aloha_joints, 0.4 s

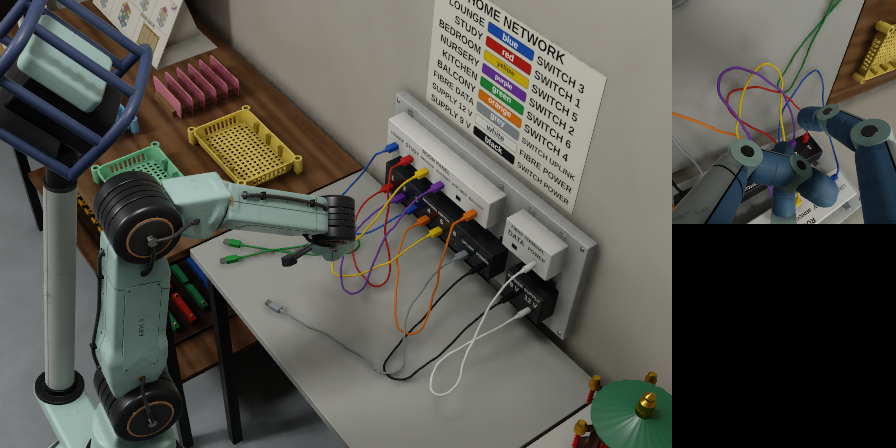R joints 5 -9 119 45 50 -93, 414 100 216, 31 51 -81, 40 70 59, 31, tips 0 28 102, 19 10 146, -18 10 146. Torso joints 114. Base. Camera -269 -919 1465, 40 59 -70, 83 -56 1
[0.084, -0.156, 2.074, 0.792, 0.867, -1.615, 0.22, 0.000, 0.028, 0.102, 0.019, 0.010, 0.146, -0.018, 0.010, 0.146, 0.114, 0.000, 0.000, 0.000]

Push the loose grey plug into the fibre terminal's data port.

[0.026, -0.023, 2.082, 0.734, 0.982, -1.976, 0.22, 0.000, 0.028, 0.102, 0.019, 0.010, 0.146, -0.019, 0.010, 0.146, 0.114, 0.000, 0.000, 0.000]
